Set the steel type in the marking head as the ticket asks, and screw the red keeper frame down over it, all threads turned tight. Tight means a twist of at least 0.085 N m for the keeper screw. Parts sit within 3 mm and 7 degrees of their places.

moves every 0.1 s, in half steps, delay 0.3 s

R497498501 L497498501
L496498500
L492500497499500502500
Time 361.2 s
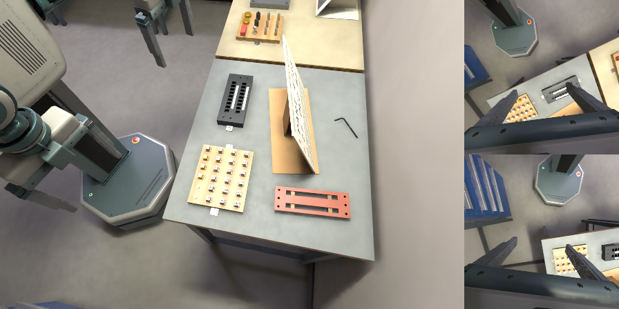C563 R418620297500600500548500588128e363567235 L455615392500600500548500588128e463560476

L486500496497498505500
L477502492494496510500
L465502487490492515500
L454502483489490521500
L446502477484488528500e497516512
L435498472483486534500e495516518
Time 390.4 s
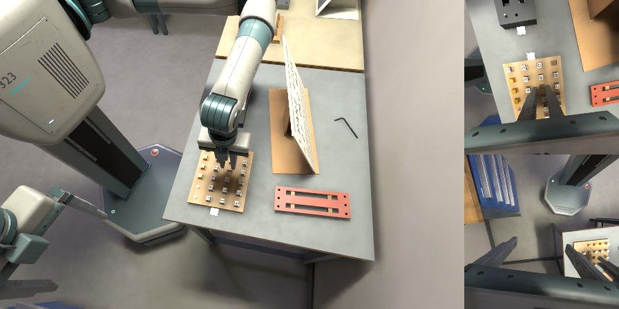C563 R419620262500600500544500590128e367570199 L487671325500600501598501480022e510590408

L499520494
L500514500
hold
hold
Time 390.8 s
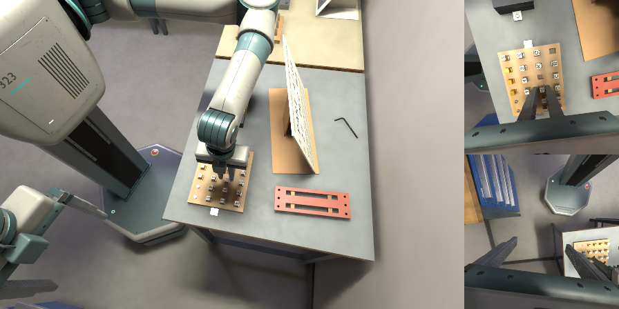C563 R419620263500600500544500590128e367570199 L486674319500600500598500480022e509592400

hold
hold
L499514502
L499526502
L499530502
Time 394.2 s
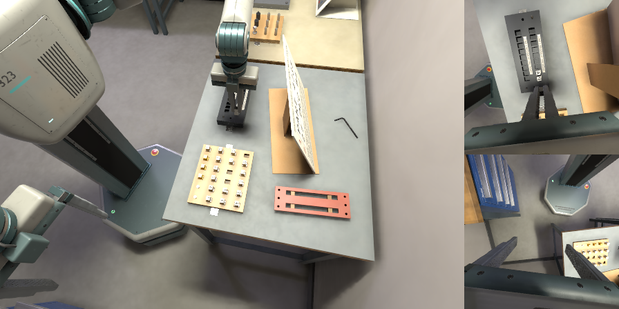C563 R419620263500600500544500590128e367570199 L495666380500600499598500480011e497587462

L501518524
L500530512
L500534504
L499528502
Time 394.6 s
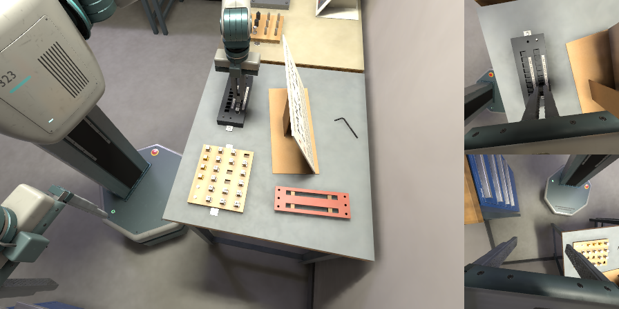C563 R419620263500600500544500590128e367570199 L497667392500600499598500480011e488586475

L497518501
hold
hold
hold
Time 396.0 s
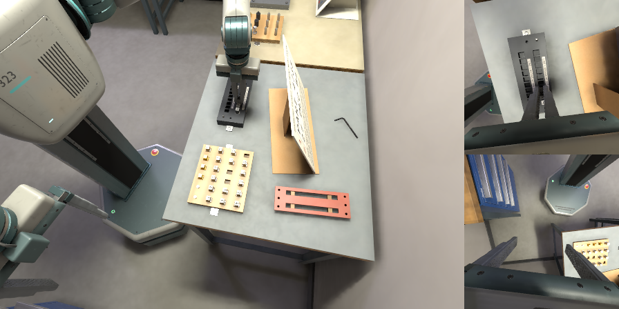C563 R419620263500600500544500590128e367570199 L497672393500600500598500480011e488589476

L497518501
L497518501
hold
hold
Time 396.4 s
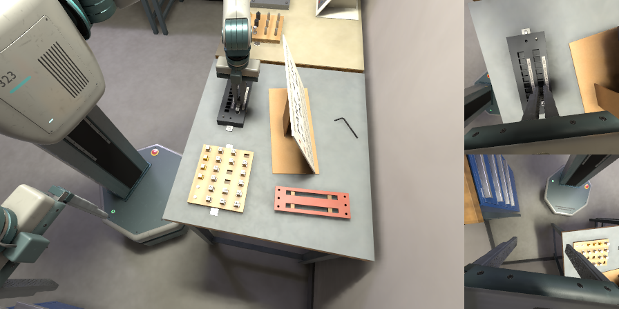C563 R419620263500600500544500590128e367570199 L497674393500600500598500480011e488590476

hold
hold
L498498499500500500511
hold
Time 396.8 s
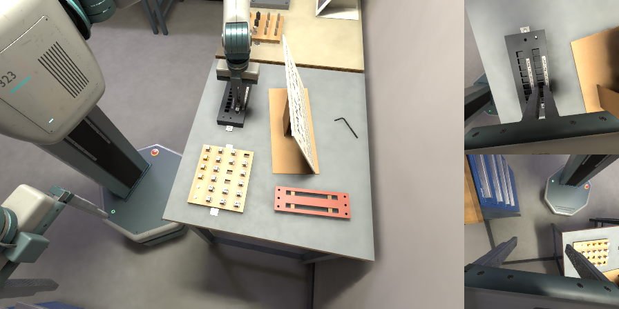C563 R419620263500600500544500590128e367570199 L497677393500600500598500480011e488591475

hold
hold
L499496502
L499482502
L498466499
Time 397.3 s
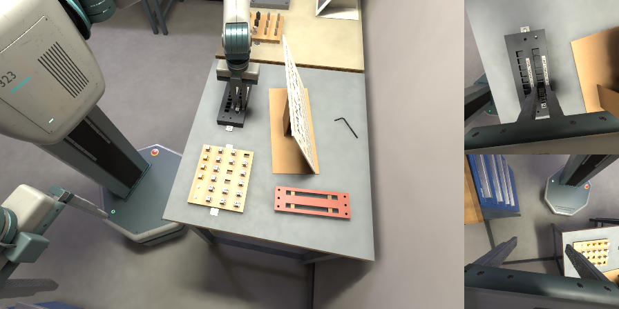C563 R419620263500600500544500590128e367570199 L497677392500600500598500480022e488591475

L496454488
L493456470
L488468430e546488435
L484484395e568492394
L481494367
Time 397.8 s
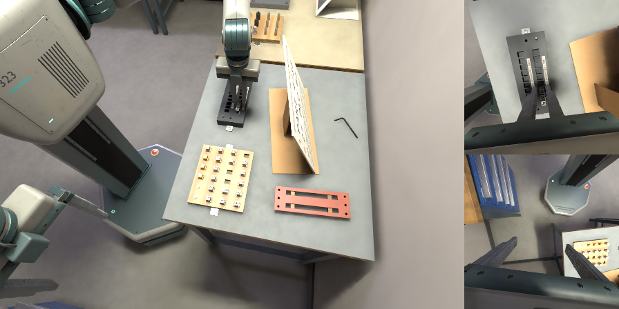C563 R419620263500600500544500590128e367570199 L497673392500600500598500480022e488589475

L478498356
L476500352
L476500352
L476502352
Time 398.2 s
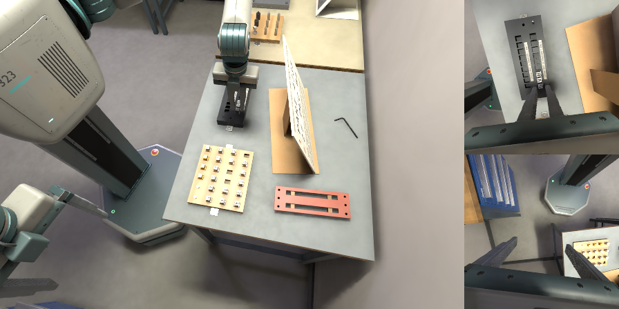C563 R419620263500600500544500590128e367570199 L495669379500600500598500480022e497588463

L476502352
L474502351e527506342
L474502351
L476500352
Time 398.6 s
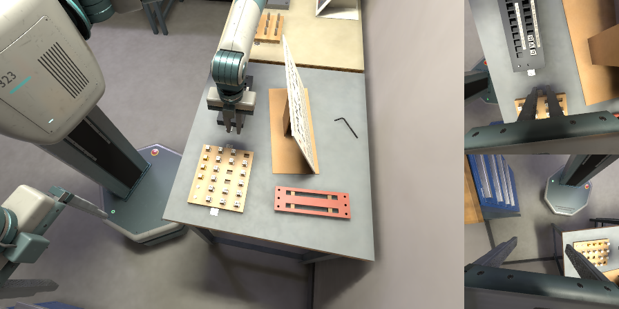C563 R419620263500600500544500590128e367570199 L491670356500600500598500480022e506590438

L477500355
L479502370
L481504393
L486508425
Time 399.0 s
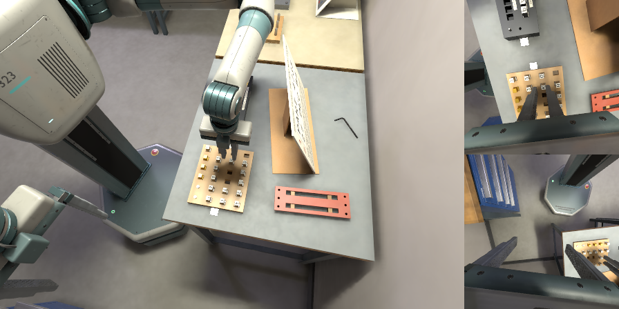C563 R419620263500600500544500590128e367570199 L488670332500600501598501480022e510591413

L492512452
L496518476
L499522490
L499518497
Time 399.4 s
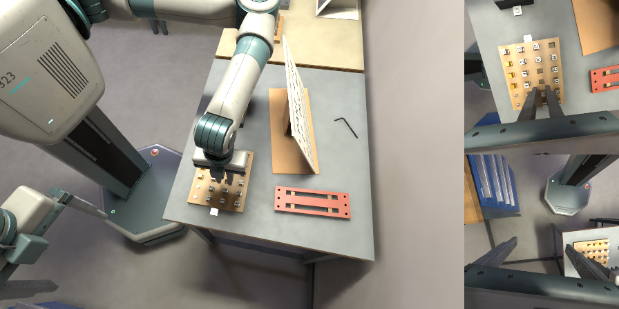C563 R419620262500600500544500590128e367570199 L485671314500600501598501480022e508592394

hold
hold
hold
hold
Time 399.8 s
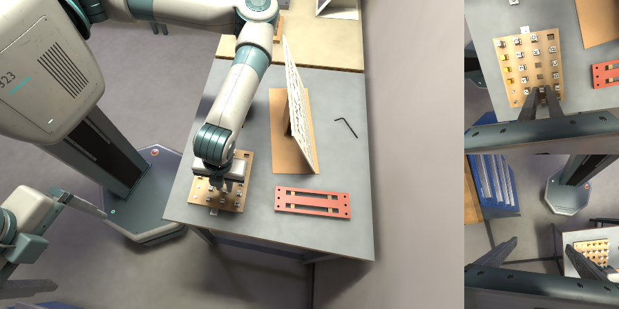C563 R419620263500600500544500590128e367570199 L485674310500600500598500480022e508595391

hold
L500498504
hold
L501498506
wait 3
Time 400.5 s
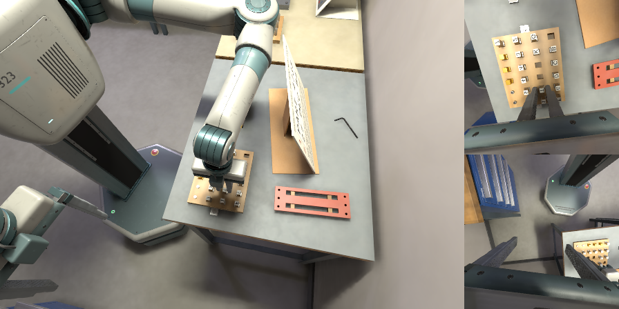C563 R419620263500600500544500590128e367570199 L484675310500600500598500480022e508595391

L499514502
L499526502
L498530503e498514496
L499522502
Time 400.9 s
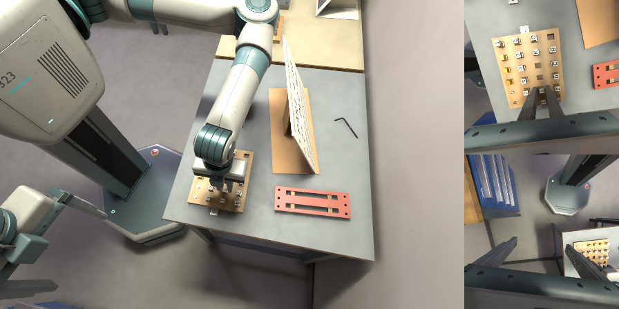C563 R419620263500600500544500590128e367570199 L485675311500600500598500480022e508595392

L499512502
hold
hold
L498500503500500500486
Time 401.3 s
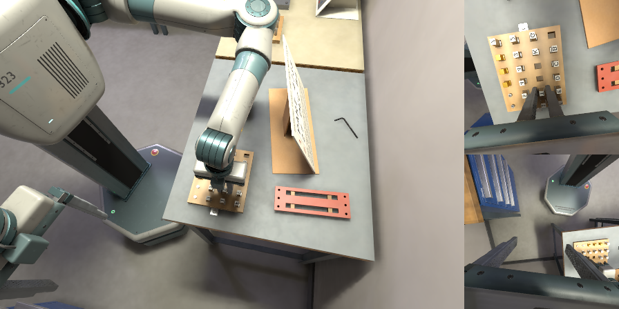C563 R419620263500600500544500590128e367570199 L485679311500600500598500480022e507597391

hold
hold
hold
L499496502
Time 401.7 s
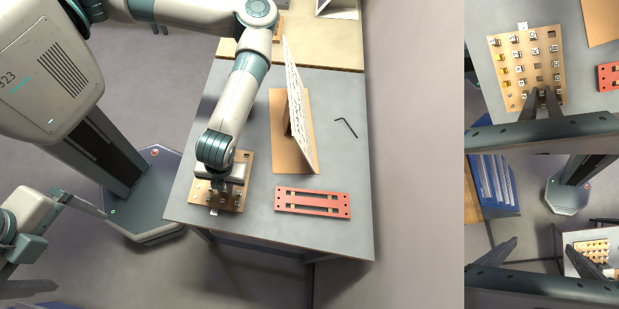C563 R419620263500600500544500590128e367570199 L485680311500600500598500480011e507597391

L499484502500500500496
L499466502
L500444507498500499504
L500428514
L505430537500500500500
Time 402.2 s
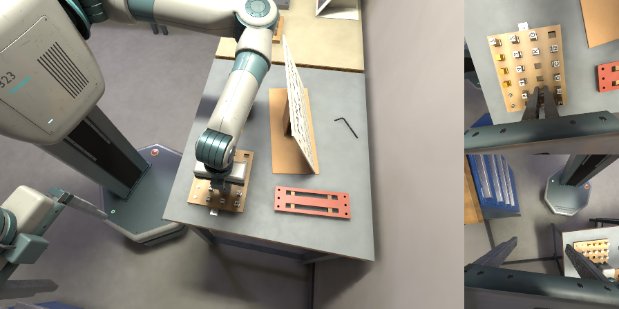C563 R419620263500600500544500590128e367570199 L485679311500600500598500480011e507597391

L508442565
L514462597
L516480624e508486621
L518492642e502490641
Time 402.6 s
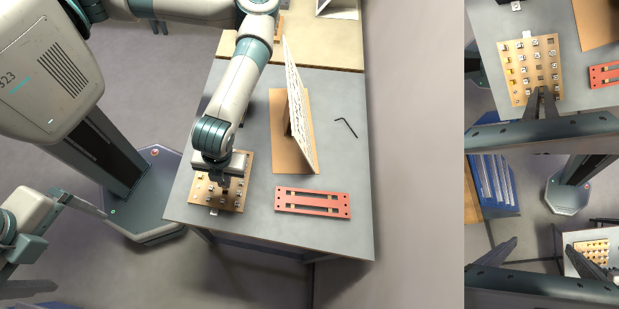C563 R419620262500600500544500590128e367570199 L485669313500600500598500480011e508592394

L518496649e494490646
L519498652e486494652
L520498651e477494651
L520498651e467492655
